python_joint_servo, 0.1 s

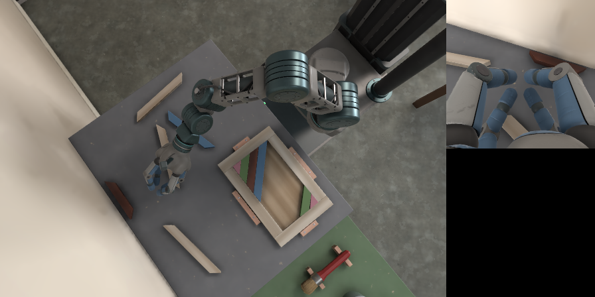R joints -46 84 37 98 -43 3 95, 732 -28 941, 81 24 -54, -12 -83 -54, 21, tips 0 -20 157, 20 0 157, 0 20 156, -21 0 156. Torso joints 544. Base. Camera 609 138 1878, -11 -14 -98, -79 61 0
arm.servo_j([-0.803, 1.474, 0.644, 1.705, -0.759, 0.045, 1.655])
arm.gripper.move(0.021)
arm.move_thumb(0.000, -0.020, 0.157)
arm.move_index(0.020, 0.000, 0.157)
arm.move_middle(0.000, 0.020, 0.156)
arm.move_ring(-0.021, 0.000, 0.156)
torso.move(0.544)
base.move(0.000, 0.000, 0.000)

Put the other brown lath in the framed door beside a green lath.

arm.servo_j([-0.766, 1.374, 0.729, 1.558, -0.636, -0.007, 1.825])
arm.gripper.move(0.018)
arm.move_thumb(0.000, -0.020, 0.158)
arm.move_index(0.019, 0.000, 0.157)
arm.move_middle(0.000, 0.021, 0.157)
arm.move_ring(-0.022, 0.000, 0.157)
